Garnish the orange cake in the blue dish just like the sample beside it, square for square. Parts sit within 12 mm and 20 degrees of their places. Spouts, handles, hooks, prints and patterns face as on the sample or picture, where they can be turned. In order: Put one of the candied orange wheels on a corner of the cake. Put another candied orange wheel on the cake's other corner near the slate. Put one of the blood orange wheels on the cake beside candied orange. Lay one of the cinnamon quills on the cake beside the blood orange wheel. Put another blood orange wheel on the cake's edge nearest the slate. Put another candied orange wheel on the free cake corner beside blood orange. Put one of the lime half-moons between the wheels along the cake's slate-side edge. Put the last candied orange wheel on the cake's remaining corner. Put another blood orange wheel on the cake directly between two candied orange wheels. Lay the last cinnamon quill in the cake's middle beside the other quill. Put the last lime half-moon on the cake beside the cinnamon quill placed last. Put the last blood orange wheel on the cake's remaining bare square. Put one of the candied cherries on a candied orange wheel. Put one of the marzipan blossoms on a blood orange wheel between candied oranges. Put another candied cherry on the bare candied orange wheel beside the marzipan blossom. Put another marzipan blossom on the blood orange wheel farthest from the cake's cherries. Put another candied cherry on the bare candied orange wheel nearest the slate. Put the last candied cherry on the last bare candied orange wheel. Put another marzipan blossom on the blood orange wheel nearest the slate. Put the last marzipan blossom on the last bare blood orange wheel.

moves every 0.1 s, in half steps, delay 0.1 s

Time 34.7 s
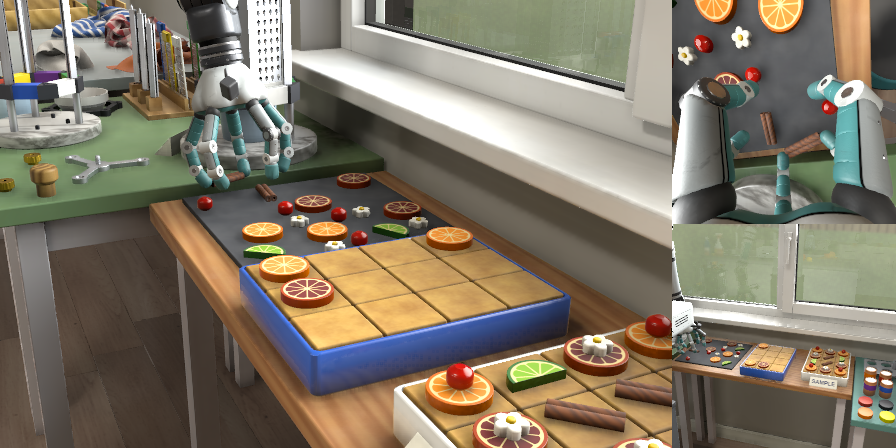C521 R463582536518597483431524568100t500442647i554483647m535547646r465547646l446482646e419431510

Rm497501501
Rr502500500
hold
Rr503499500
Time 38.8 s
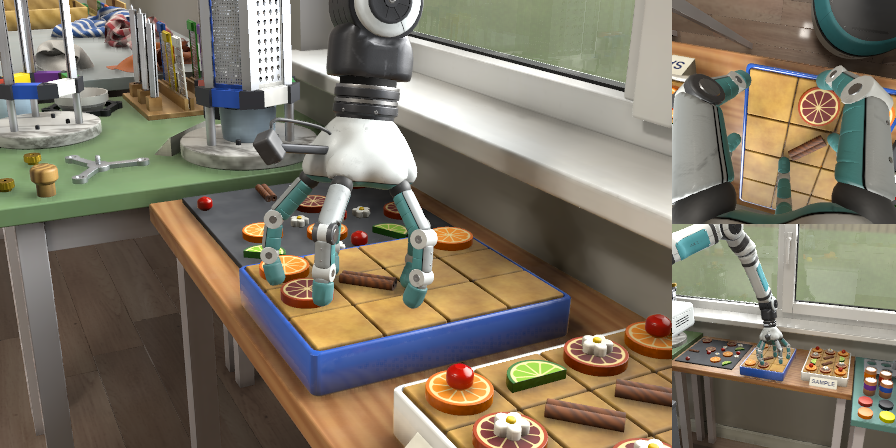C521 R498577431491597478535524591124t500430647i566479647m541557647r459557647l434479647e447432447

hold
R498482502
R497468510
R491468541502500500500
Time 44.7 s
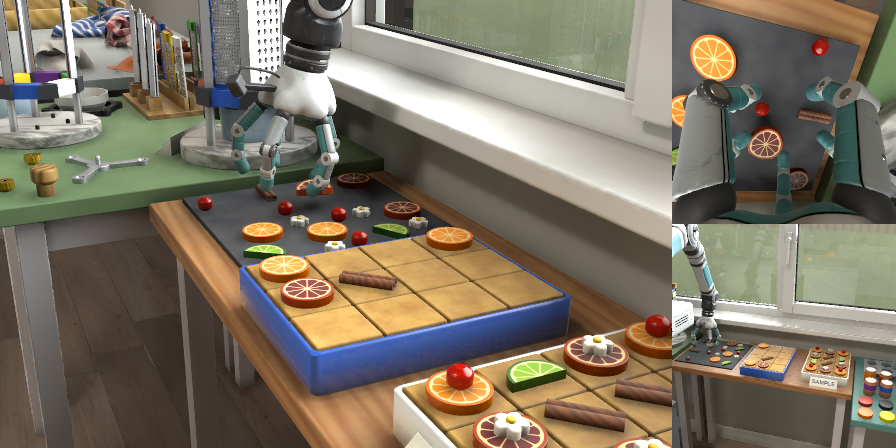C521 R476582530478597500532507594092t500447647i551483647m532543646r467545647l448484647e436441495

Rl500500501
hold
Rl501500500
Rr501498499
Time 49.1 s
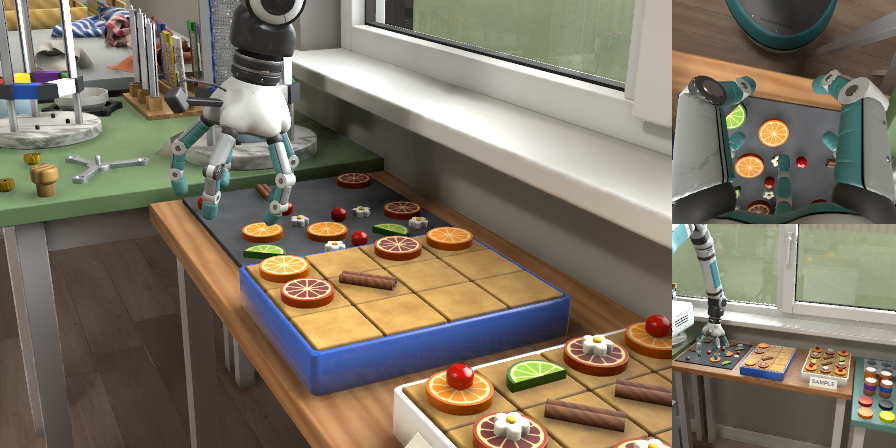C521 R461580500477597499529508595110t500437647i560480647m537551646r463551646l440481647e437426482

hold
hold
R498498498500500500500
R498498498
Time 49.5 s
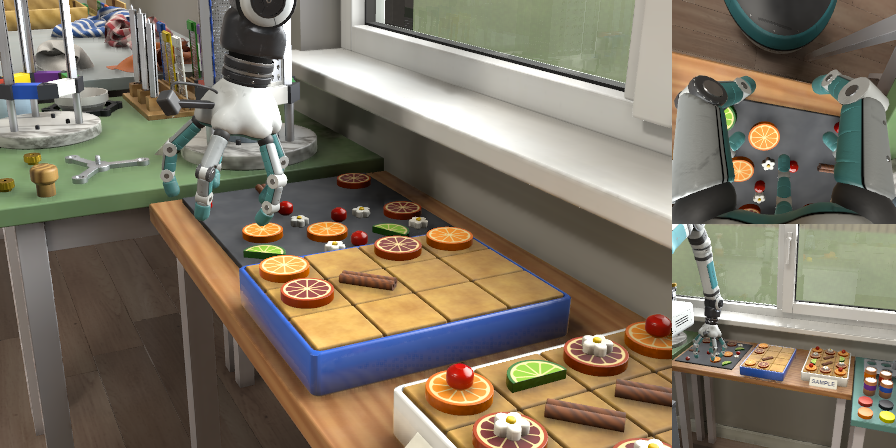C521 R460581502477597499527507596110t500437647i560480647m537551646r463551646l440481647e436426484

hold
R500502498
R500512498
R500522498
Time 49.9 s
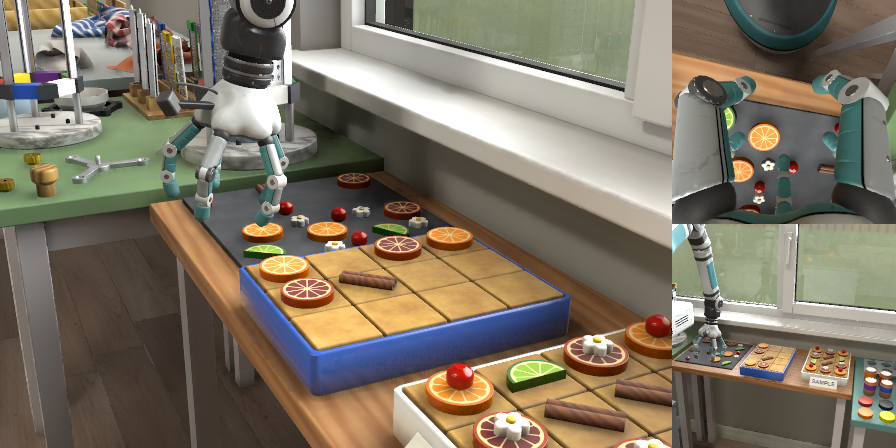C521 R459581502478597499527507596110t500437647i560480647m537551646r463551646l440481647e436426484

R498526498
R498524498t500502500i498501500m498498500r502498500l502501500
R500518498t500505500i495502500m497496500r503496500l505501500
R500510498r503496500
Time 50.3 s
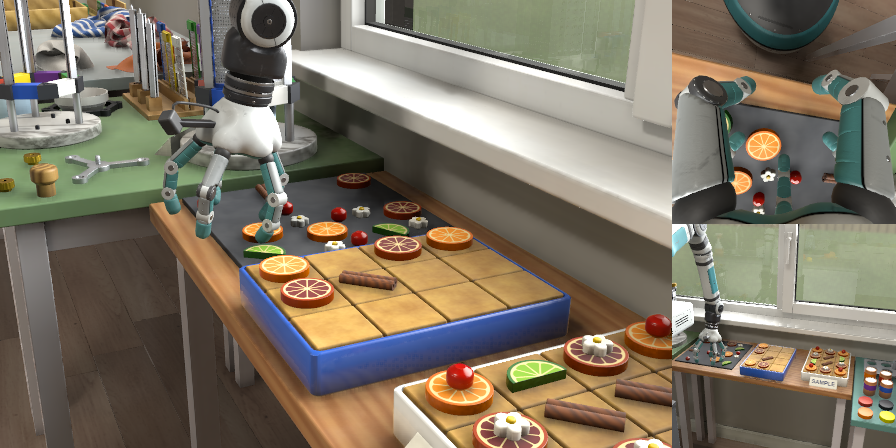C521 R459587502477597499527507596108t500438647i559481647m536550646r463550646l441481647e438431485

R502504498t500505500i495502500m497496500r503496500l505501500
R504502499t500505500i495501500m497496500r503496500l505502500
R504502499i496501500r503496500
R502500498t500503500i495501500m497496500r502495500l504503500
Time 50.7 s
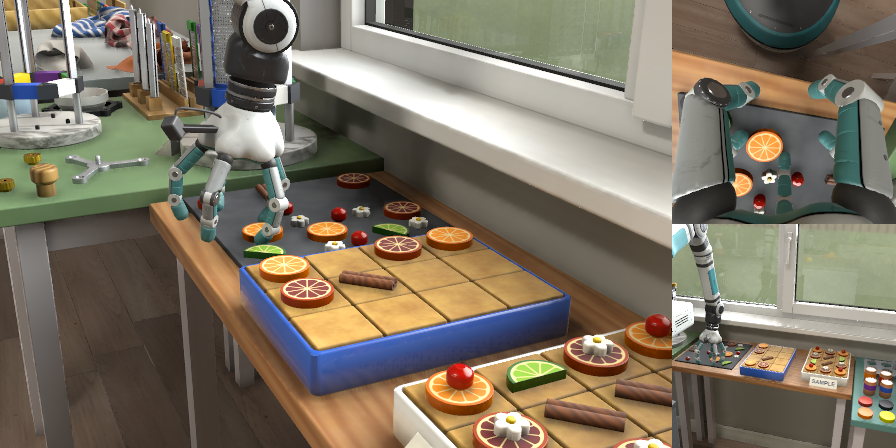C521 R460588502478598499527507596096t500445647i553483647m533545646r467547646l446481646e439433485

R502500498t500505500i493502500m496494500r504493500l507503500
Rt500499500i500501500m500500501r500499500l501501500
R498496498t500499500i501500500m501501500r499499500l500502500
R498492498i503499500
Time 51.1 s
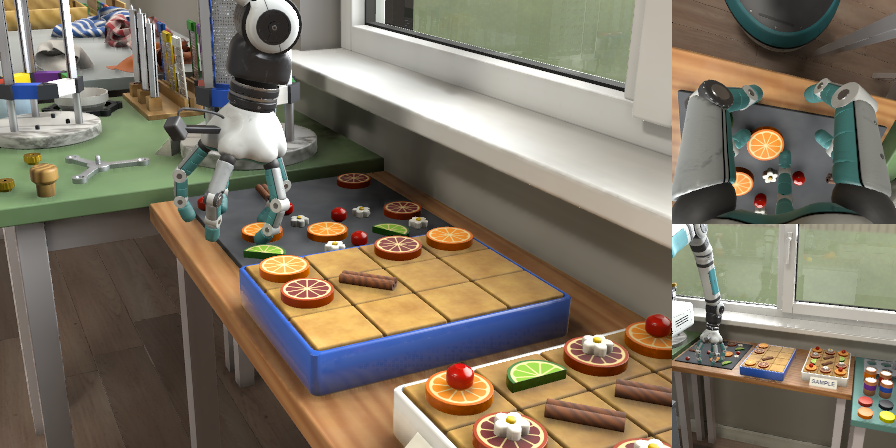C521 R461588502478597499527507596089t500447647i549484647m530542647r470544646l449482646e439433485

R500484498
R500476498l500502500
R498468498
R498470498l501500500
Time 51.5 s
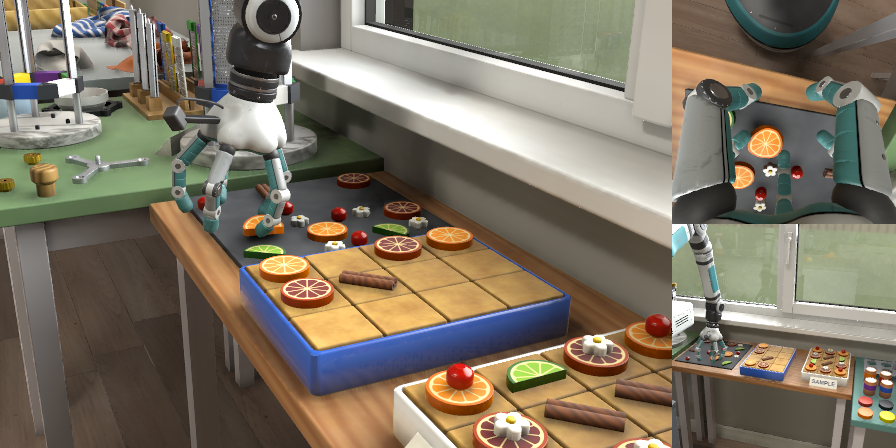C521 R461584502478597499527507596092t500446647i551483647m531543646r468544646l448484646e438431485

R498482498
hold
hold
hold
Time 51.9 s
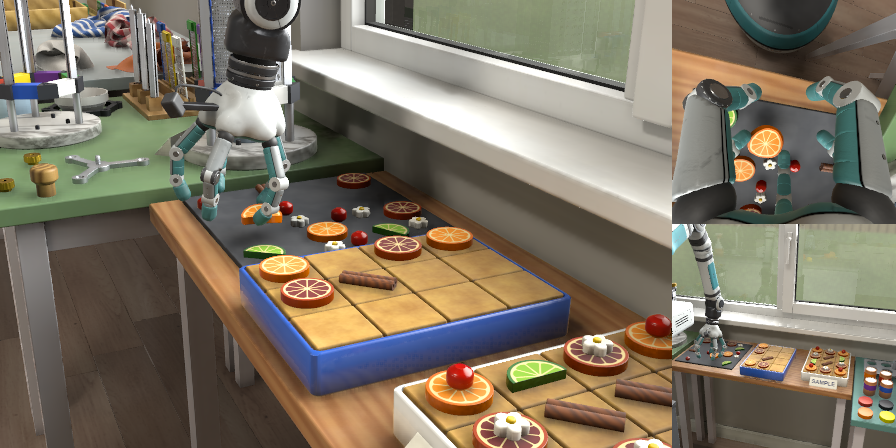C521 R461581502477597499527507596092t500446647i551483647m532544646r468544646l449483646e437427484

R501482494
R504466484500502500500
R511456461500506500500
R519456436500510500500
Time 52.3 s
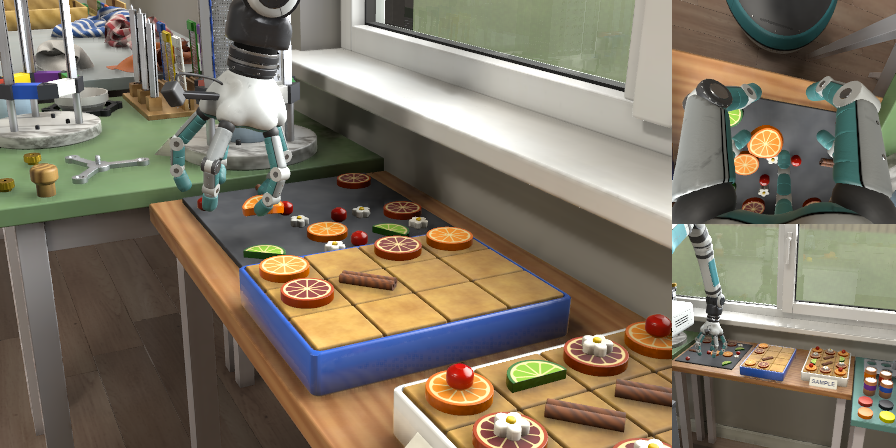C521 R462577500478597499528507596092t500446647i551483647m532544646r468544646l449483646e436424483

R525464415500512500500
R527474405500514500500
R527484401500514500500
R529490401500514500500
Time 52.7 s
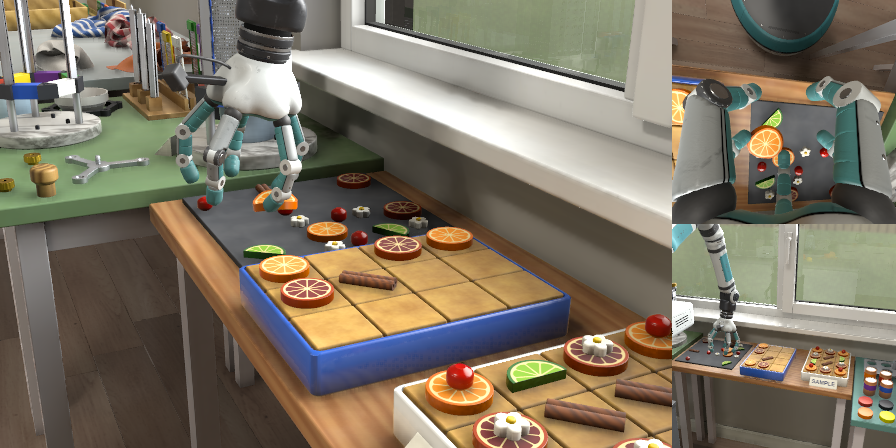C521 R467570481478597502538507592092t500446647i551483647m532544646r468544646l449483646e437418470

R531492401500514500500
R529494403500514500500
R527496403498514500500
R529498401498514500500
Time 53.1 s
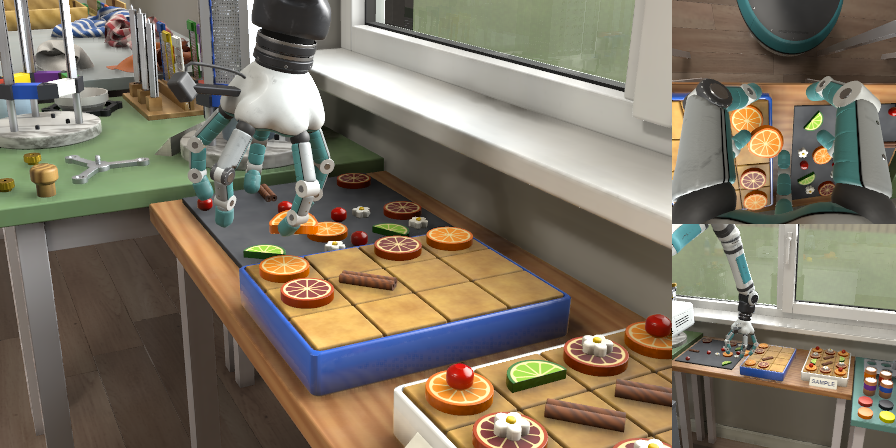C521 R474569459478597505547506588092t500446647i551483647m532544646r468544646l449483646e439418455

R529500405498514500500
R528502409498514500500
R523506418500512500500
R520510428500512500500
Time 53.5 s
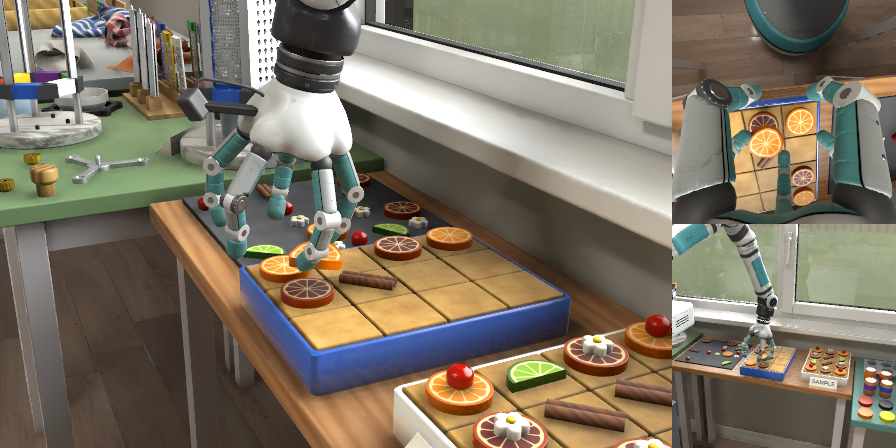C521 R481569439478597507557507582092t500446647i551483647m532544646r468544646l449483646e441421442

R516516442498510500500
R514520453498506498500
R508526469500504500500
R504526482500504500500
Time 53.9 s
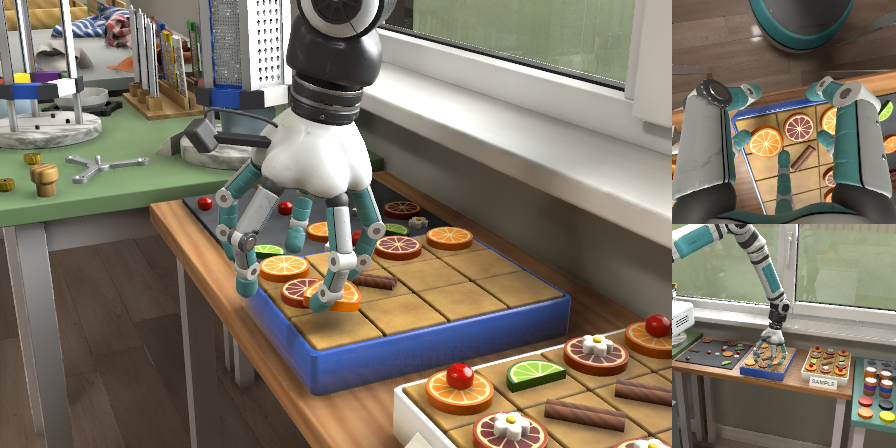C521 R485573427479597508562507578092t500446647i551483647m532544646r468544646l449483646e443426434

R501522494
R498514500t500498500i502499500m501501500r499501500l498500500
R494504501t500495500i505498500m503504500r497504500l495499500
R490498503t500492500i508497500m505507500r494508500l490498500
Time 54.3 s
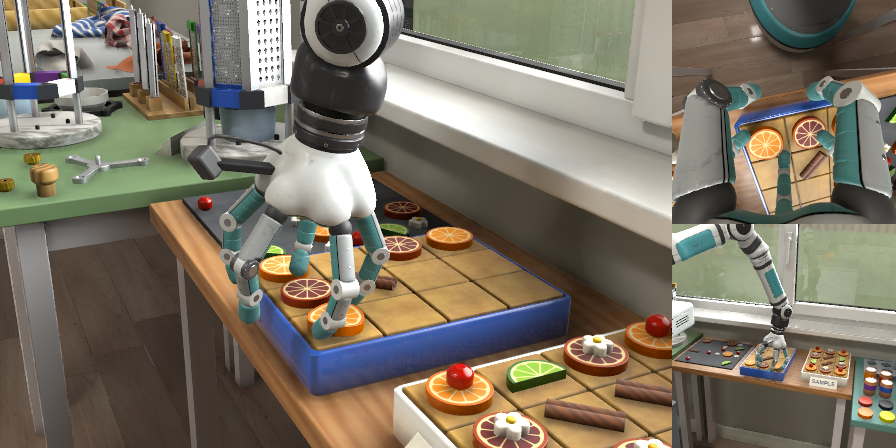C521 R485578425479597509563507578093t500445647i552483647m532544646r468545646l448482646e444431432

Rt500493500i507498500r494508500l490498500
Rr497504500l495498500
Rl499499500
Rm501501500l501500500
Ri501500500
hold
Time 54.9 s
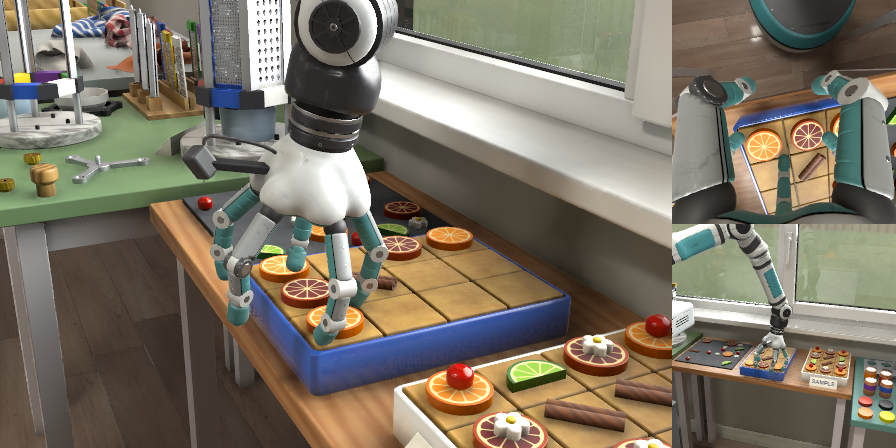C521 R484578425479597509563507578110t500438647i559481647m537551646r463552646l440480647e444430432

R498498502
R497498504
hold
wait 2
R496482501
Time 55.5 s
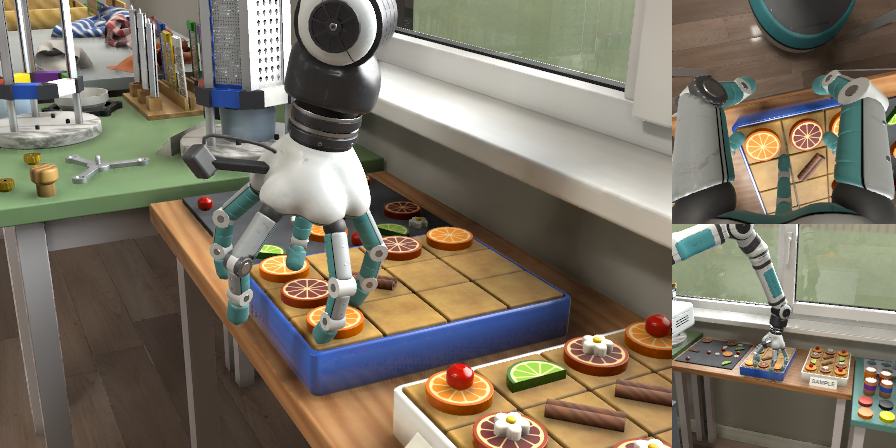C521 R484578426479597508563507578110t500438647i560481647m537551646r463552646l440480647e444430432

R494466511
R489464541500496500500
R478472572500494500500t500502500i498500500m499498500r501498500l502501500
R474482591500494500500t500505500i495502500m497496500r503495500l505502500
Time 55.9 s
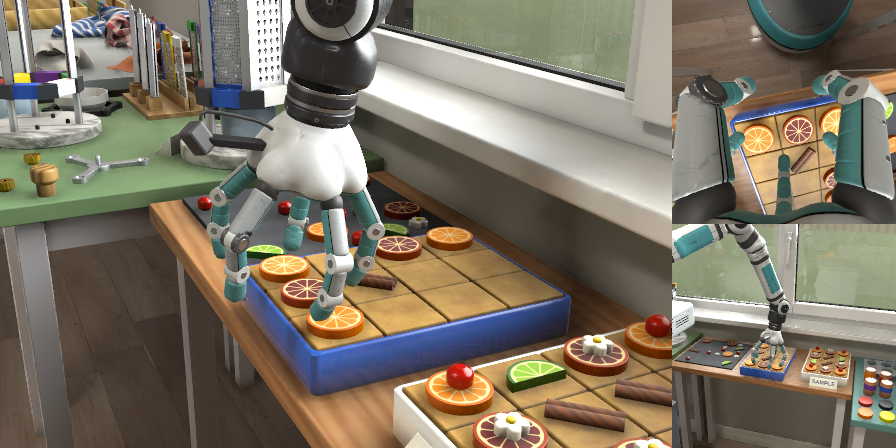C521 R483573430479597508562507578110t500438647i560481647m537551646r463552646l440480647e442425435

R471488597500494500500t500508500i492503500m495493500r505493500l508503500
R471494599500494500500t500510500i490503500m493491500r506491500l510503500
R470498601500494500500t500511500i489503500m493490500r507491500l511503500
R473502599500494500500t500512500i489504500m493490500r507490500l511503500
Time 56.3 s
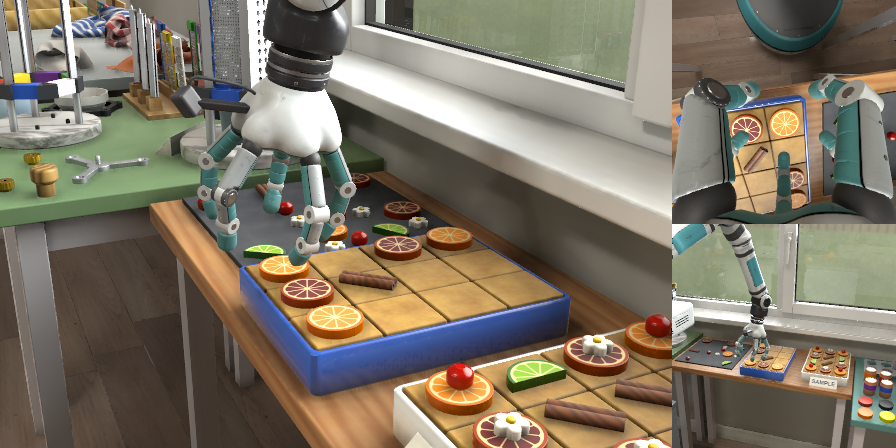C521 R477570451478597507558507581095t500445647i553483647m533545647r467545646l447483647e441420448

R471504599502494500500t500511500i489504500m494491500r507490500l511504500
R471512597502494500500t500503499i495502499m497496499r503496499l505502499
R472520593502494500500t500501500i499500500m499500500r501500500l501500500
R477532582502494500500t500502500i498500500m499499500r501499500l502500500
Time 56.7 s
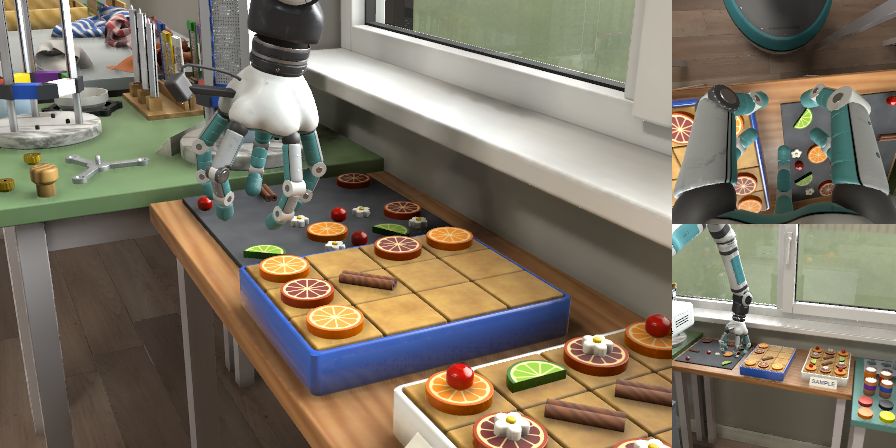C521 R471572473478597505554508584070t500457646i541487647m525535646r474535646l458487647e440419462

R483538564t500502500i497501500m498498500r502498500l503501500
R487536537500498500500t500507498i489503497m494491497r506491497l511504497
R494528513t500501500i499500500m499499500r501499500l502501500
R498516502t500503500i497501500m498497500r502497500l503501500
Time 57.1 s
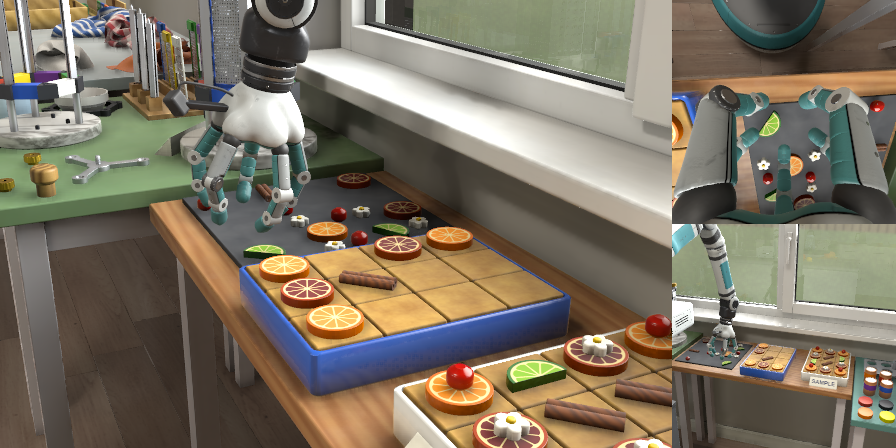C521 R467579487478597504551508585065t500459646i538488646m523532646r476533646l462488646e441425472

Rt500498502i504499502m502503502r498502502l496499502
Rt500498501
hold
Rt500499500i501500500m501501500r499501500
hold
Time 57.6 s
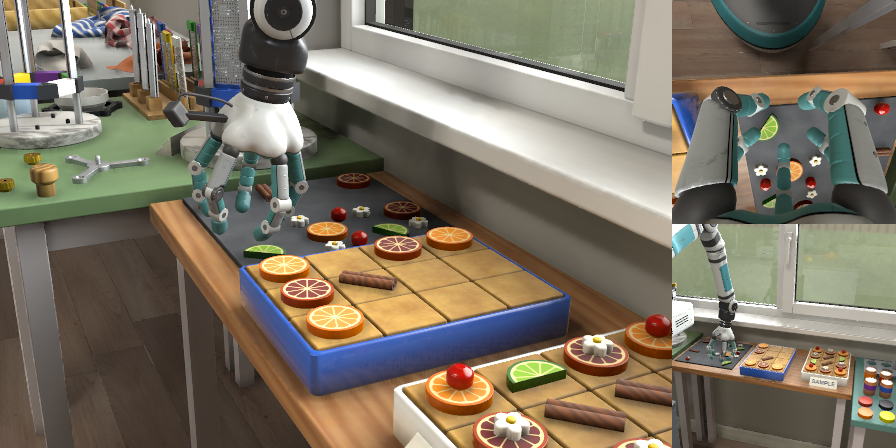C521 R467582488478597505551508585065t500459647i538488647m524533647r476533647l461488647e441427473

R500498498
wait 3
R500510498
R501524496
R498528498502498500500
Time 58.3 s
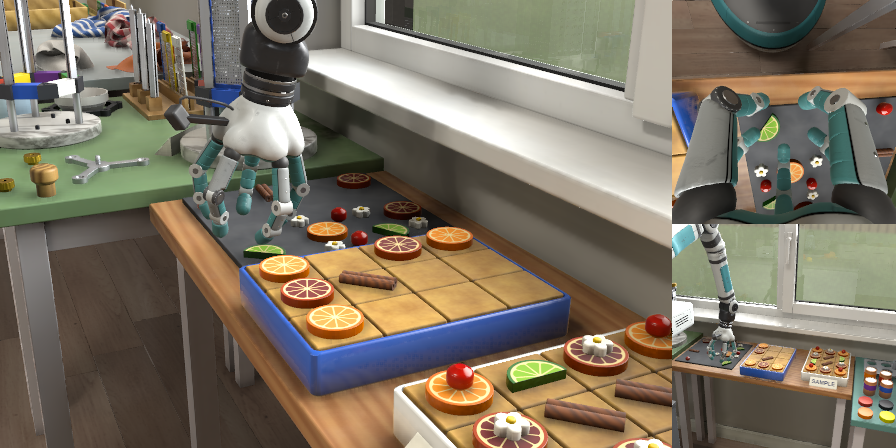C521 R467583488478597505551508586066t500459647i538488647m524533647r476533647l461488647e442428473

R498524498t500503500i498501500m499499500r501499500l503501500
R498518498500500498500t500506500i495502500m497496500r503496500l506502500
R500514498
R502506498t500506500i495501500m497496500r503496500l506502500
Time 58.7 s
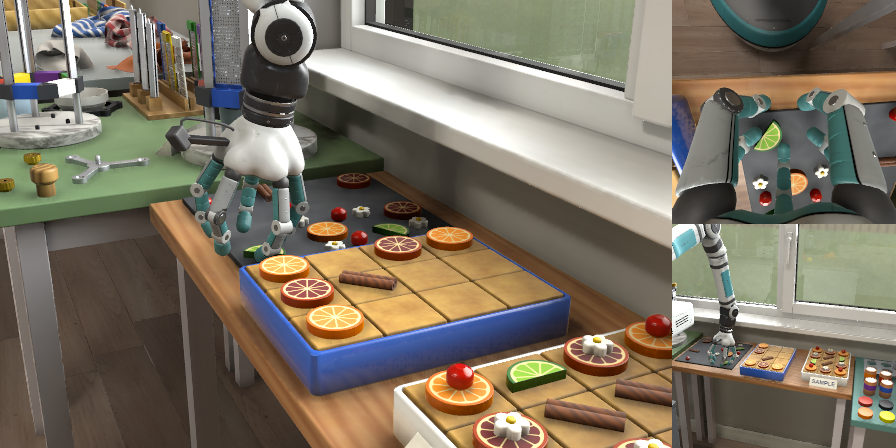C521 R467589487478597505551507586060t500463647i536489647m522531647r477531647l465489647e444433473

R502502498t500504500i495501500m497496500r503496500
R502502498t500501500i499500500m499499500r501498500l501501500
R502500498t500504498i495502498m497496498r502496498l505502498
R501500496t500504498i495502498m497496498r502495498l505503498
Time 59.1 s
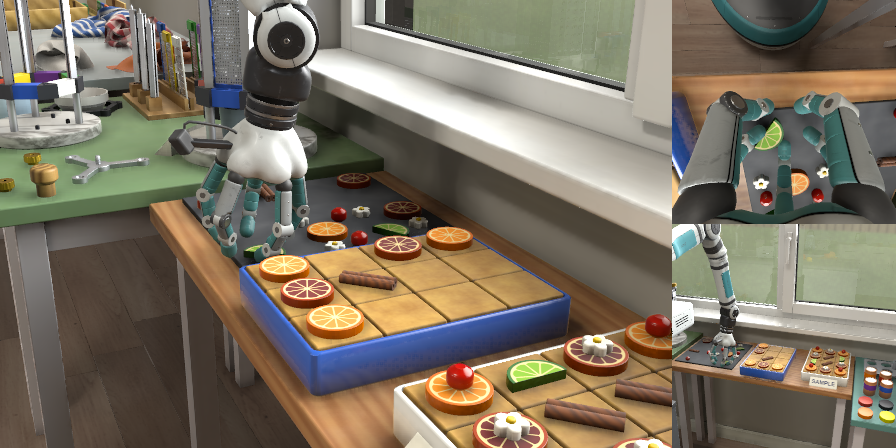C521 R468589487479598505551507586051t500467647i532490647m520527647r481528646l470489647e444434473

R501500496t500505498i494502498m496495498r503495498l506503498
R500496498m498497499r502496499
R498492500
R498486500t500497502i504499502m502503502r498500502l496501502
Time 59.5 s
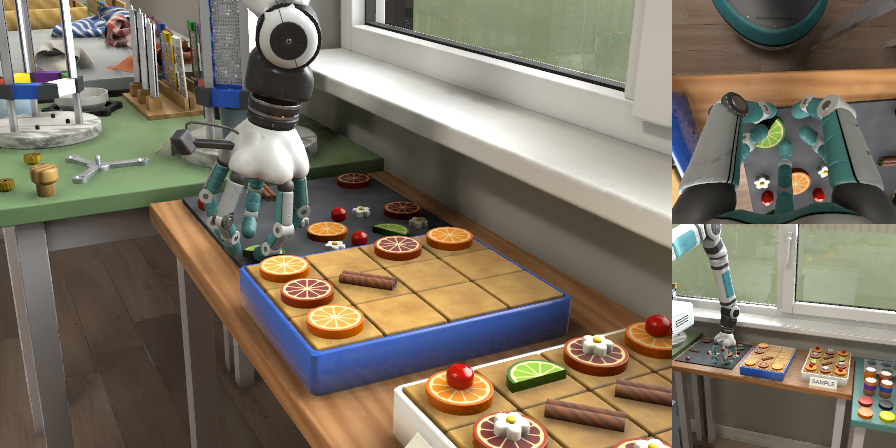C521 R468589487478597505551507586042t500472645i526492645m516523645r484526645l474489645e444434473

R498478498t500496502m502503502r497499502l495501502
R500470498l494501502
R500468498
R498480500l498502500
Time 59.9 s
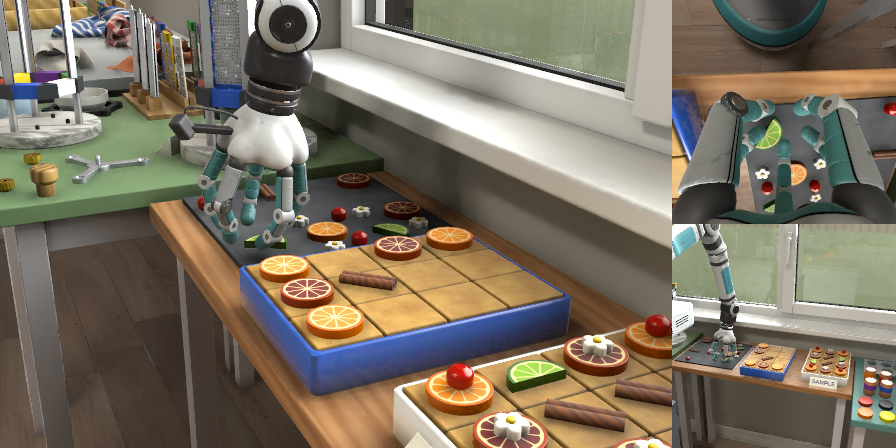C521 R468584487478598505551507586048t500469647i530491647m518525646r481527647l469489647e443430472

R498492500
Rr500498500l501502499
R500498498
Rl502501499
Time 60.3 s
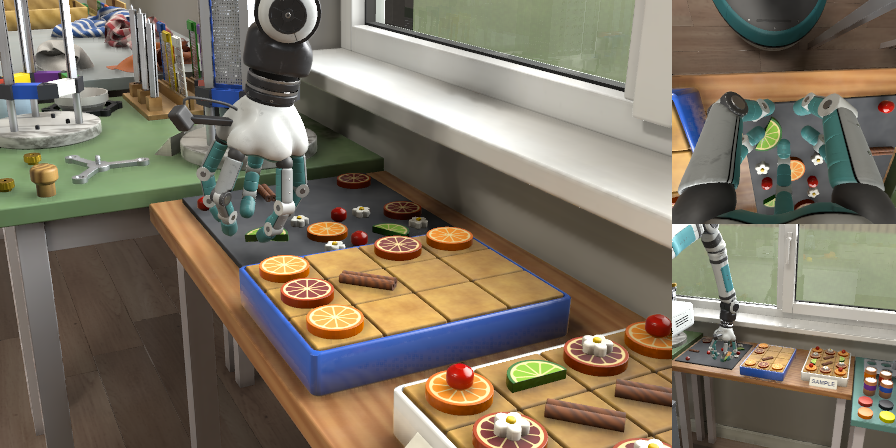C521 R468583487478597505551507586048t500468647i530491647m518525646r481526647l468490647e442428472

Rr500498499
Rl502501499
Rr500498499l502502499
Rl503502499
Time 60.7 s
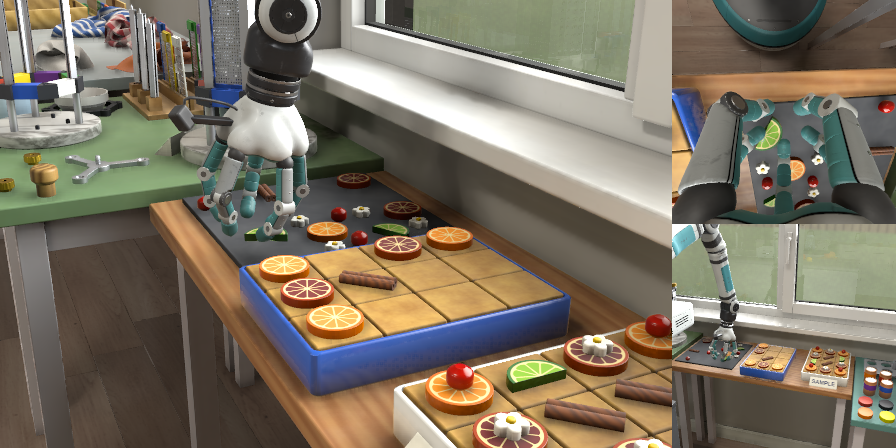C521 R468582487478597505551507586047t500468647i530491647m518525646r481526647l469490647e442428472

Rr500498499
R501498494500498500500
R508494485500492500500
R520488470500486500500
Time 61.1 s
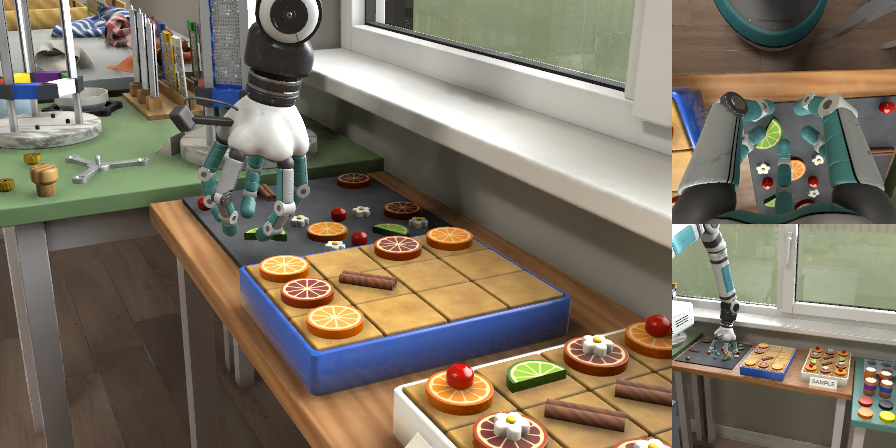C521 R469582486478597505550507587047t500468647i530491647m518525646r482526647l470490646e442428472

R533482452500478500500
R543478437500470500500
R547476432500466500500
R545478433500466500500
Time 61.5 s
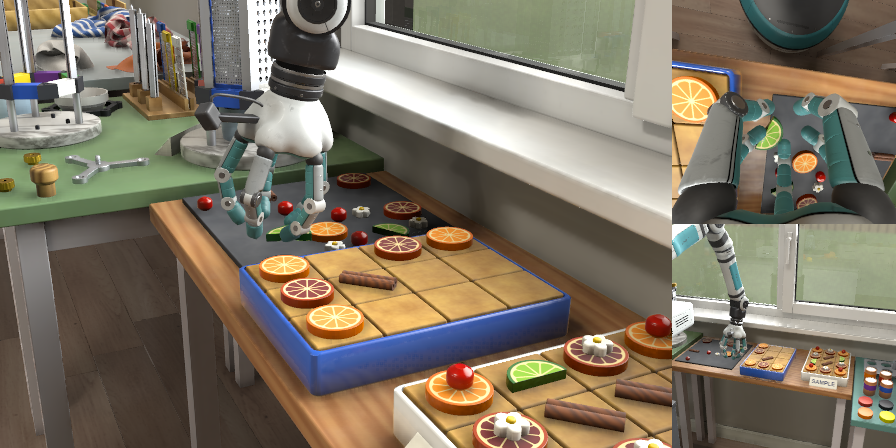C521 R477579475477597501532507594047t500468647i530491647m518525646r482526647l470490646e443428466

R542482439500468500500
R538486444500472500500r499497499l502503500
R533492452498476500500
R525500461498482500500
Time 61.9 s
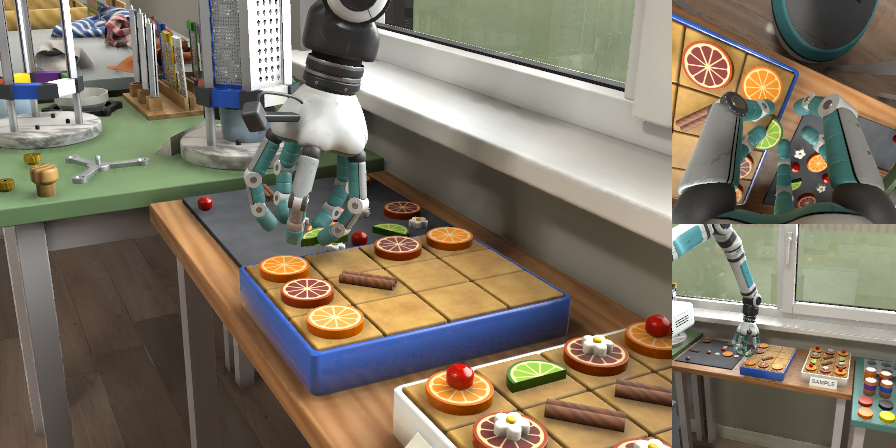C521 R486575462477597496510506599047t500468647i530491647m518525646r481526646l470490647e445428459

R518510472500486500500
R513516481500490498500r500497500
R505516491
R498512498t500498500i502499500m502502500r498498500l499502499
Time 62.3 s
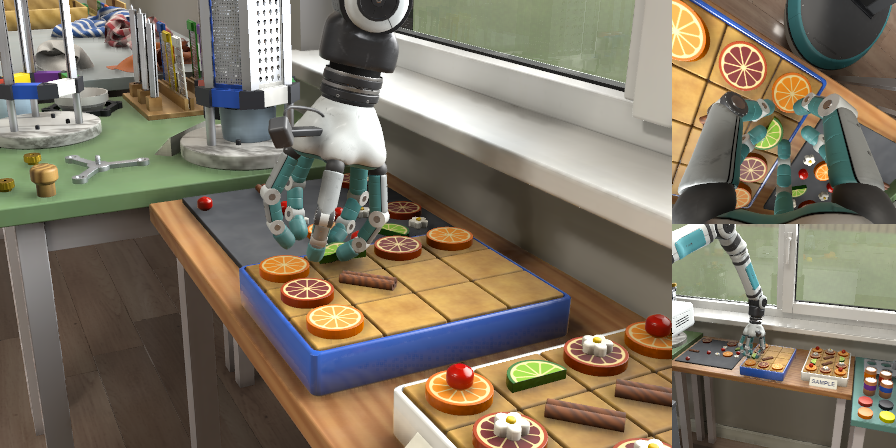C521 R490578457478597494500507600047t500468647i530491647m518525646r481526647l470490647e446432456

R492504499t500494500i506498500m504505500r496502499l495501499
R490500497t500491500i509497500m505507500r493506499l490499499
R494498497r493507499l490499499
Rr494506500l492498499
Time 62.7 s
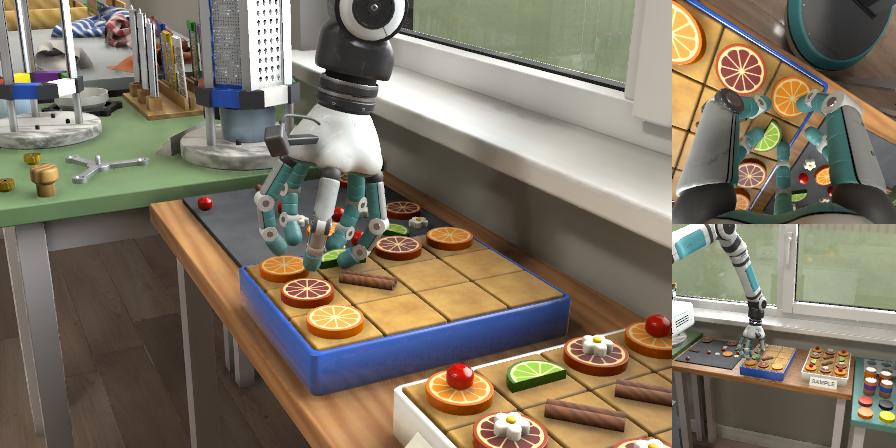C521 R489579456479597494501507600060t500461647i536489647m522530646r477529646l464490646e447433456

Rr499503500l498498500
R498498500r502501501
Rl502499501
hold
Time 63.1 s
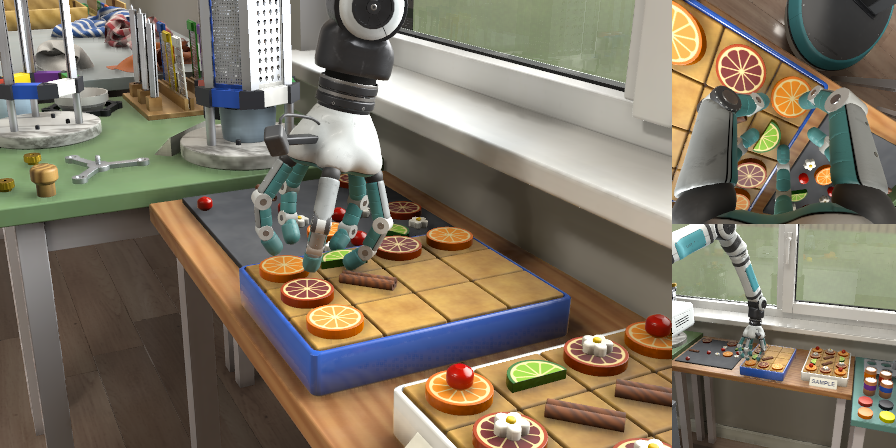C521 R489579456479597494501507600066t500459647i539488647m524533646r475534646l460488646e447432456

R498486502
R497472504
R492472527501498496500
R484484558503496492500m501501500l499500500
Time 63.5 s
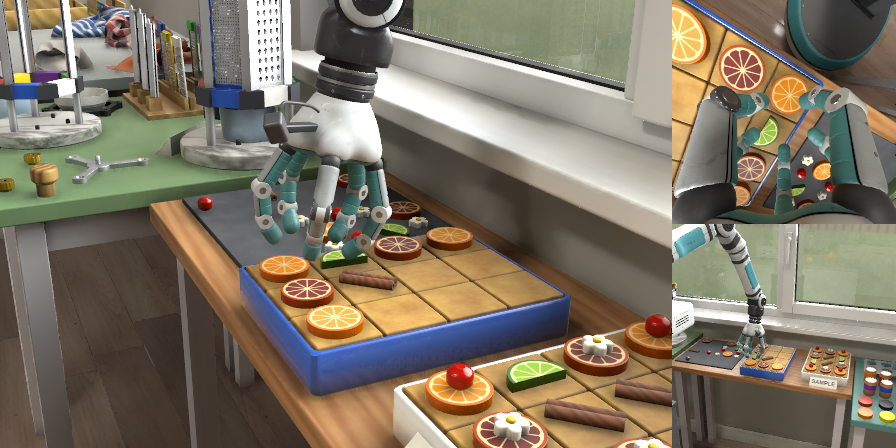C521 R489576457479598494500507600066t500459647i539487647m524533646r476533647l461487647e446430456

R481500582503494490500t500496500i504499500m503504500r498503500l496499500
R480512592504494488500t500493500i507498500m505506500r496506500l493498500
R477522594506494489500t500490500i510497500m506508500r494508500l490497500
R478526592506494489500t500489500i511496500m507509500r493509500l489496500
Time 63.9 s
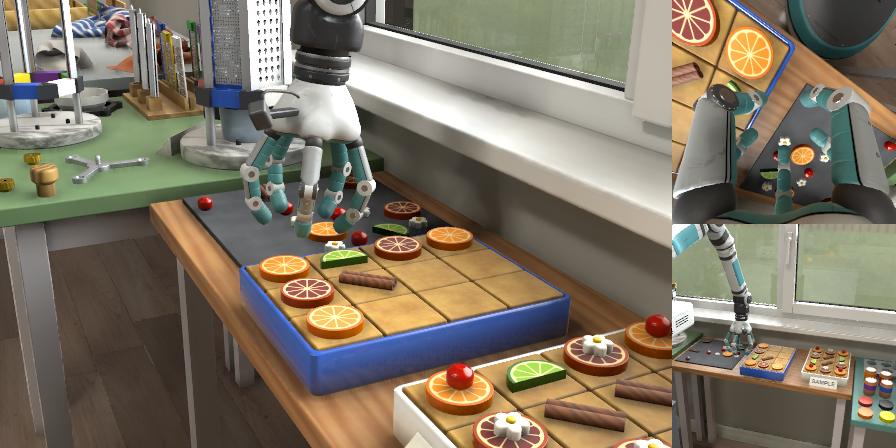C521 R485577476487599495496505600075t500454647i543486647m527537647r474537647l457486647e443427466

R479524584506494489500t500488500i511496500m507510500r493510500l489496500
R482520574505496491500t500488500i511496500m507510500r493510500l489496500
R486516557503496492500i509497500r494507500l491497500
R491510537503498494500
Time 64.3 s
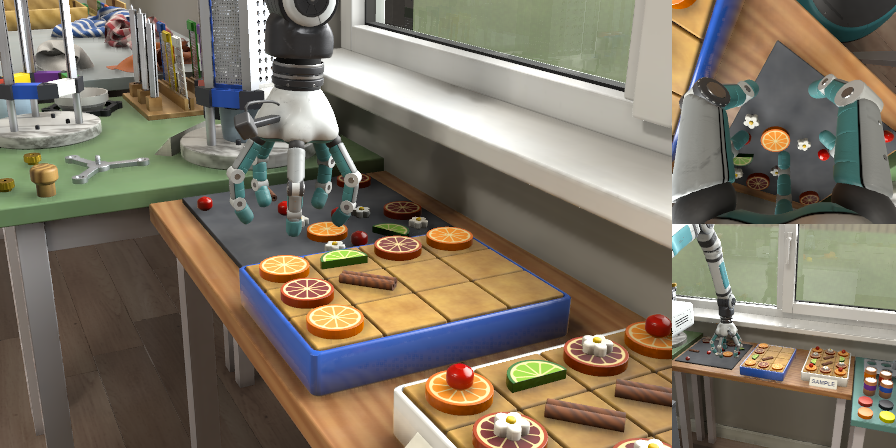C521 R481582494495600498493502600103t500440647i556482647m535548647r466548647l444482647e441429477

R494504517
Rm501501500
hold
hold
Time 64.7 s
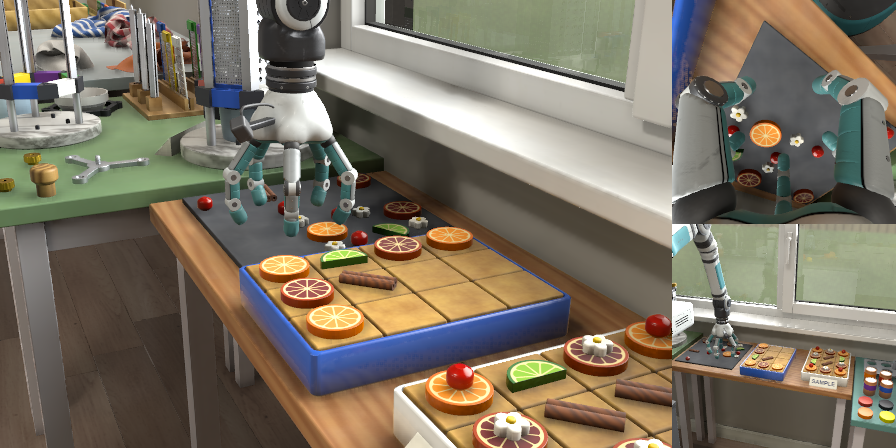C521 R480583498497600498492501600109t500437647i560481647m537550647r463550647l440481647e440430481

R500510500
R498522500
R498526498
R500524498t500502500i499500500m499499500r501499500l502501500
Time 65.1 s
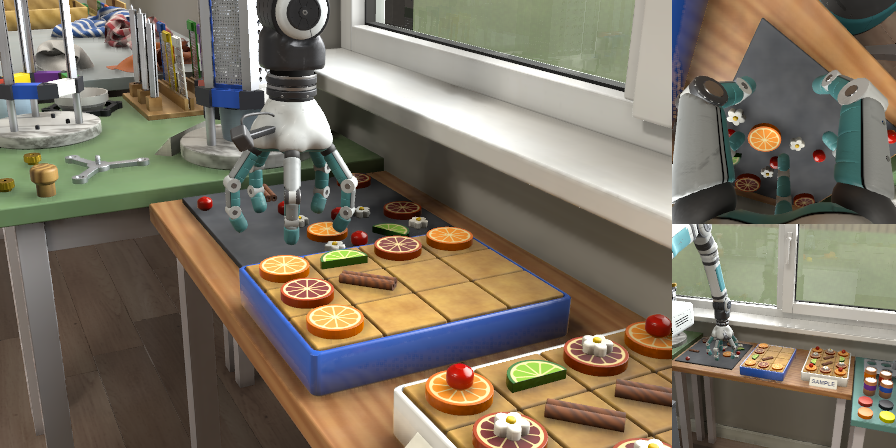C521 R480587498496600498492501600109t500437647i560481647m537550647r463550647l440481647e440432481

R500518498t500505500i496501500m497496500r503497500l505502500
R498514498
R502506500t500505500i496501500m497496500r503497500l505501500
R502502500t500505500i496501500m497496500r503496500l505501500
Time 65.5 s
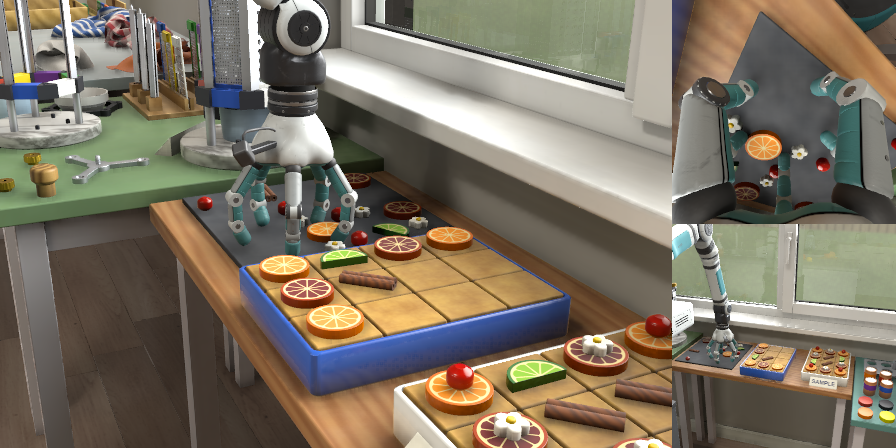C521 R481590498497600499492501600102t500442647i557481647m535547647r465548647l444482647e442436482

R502502500500498500500i496502500r502496500l505502500
R502502498i496502500r502496500
R502502498t500503500i495502500m497496500r502495500l504503500
R500500498t500505499i493502499m495494499r504493499l507503499
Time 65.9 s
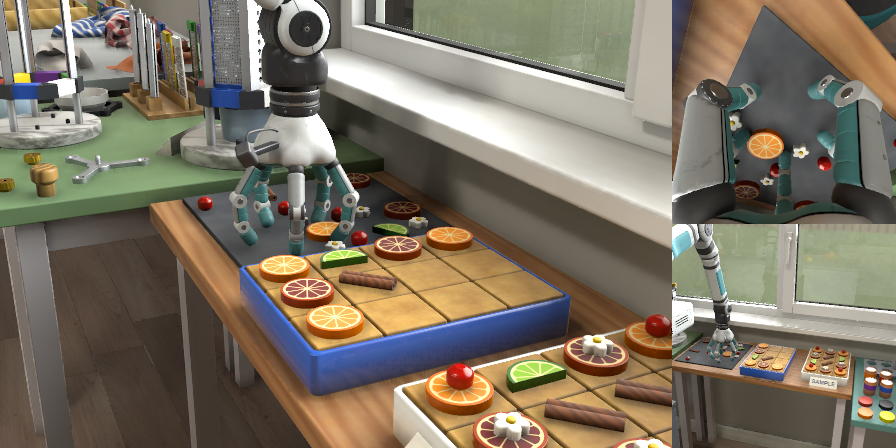C521 R482590498497600499491501600094t500446647i553483647m532544647r468546647l448482646e442436482

R498498498t500500499i499500500m499500500r500497500l500501500
R498494498t500498500m501502500l499501500
R498486498
R498476498r498498500l499502500
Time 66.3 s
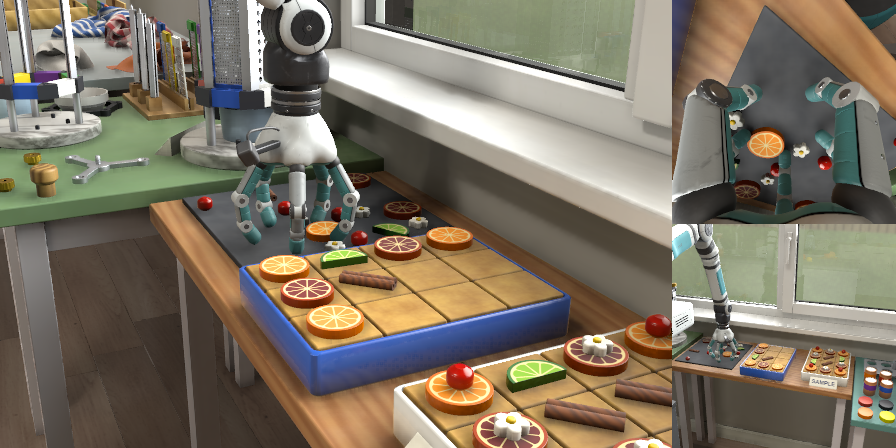C521 R482590498497600499491501600090t500447646i550484647m530543646r469544646l449482646e442436482

R500470500
R500468500r500499500
R498478498
Rr501500500
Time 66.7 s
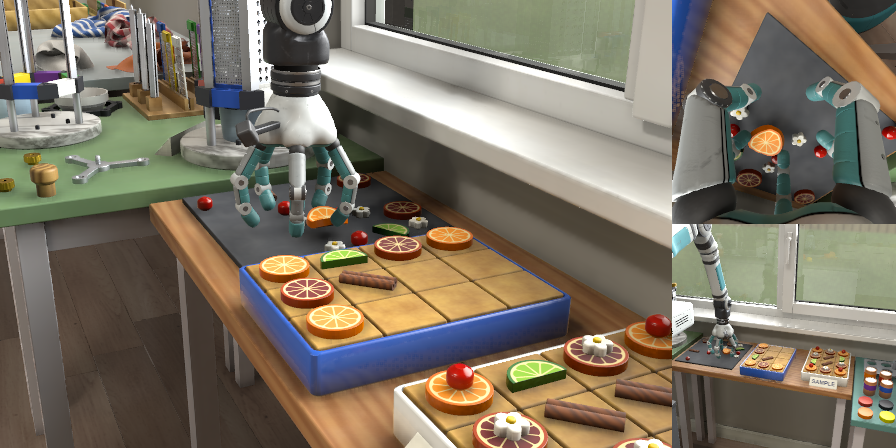C521 R482584498497600499491501600091t500446647i551484647m531543646r468543646l448483646e440431481

hold
hold
hold
hold
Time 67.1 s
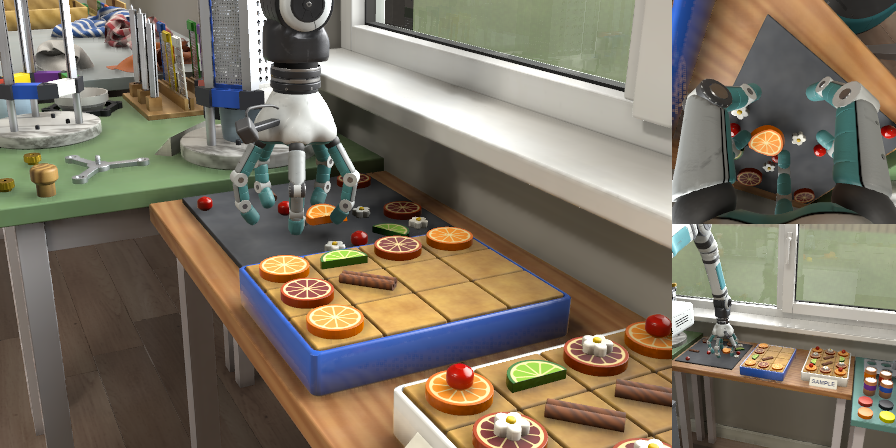C521 R482584498497600499491501600091t500446647i551484647m531543646r469544646l448484646e440430481

hold
hold
hold
R503480492
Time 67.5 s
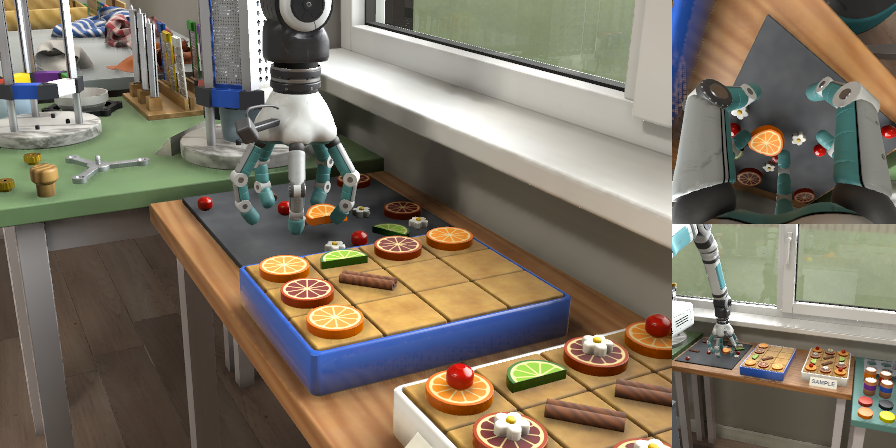C521 R482584498497600499491501600091t500446647i551484647m531543646r469544646l448484646e440430481

R510462483
R527454461
R544456439
R559464423
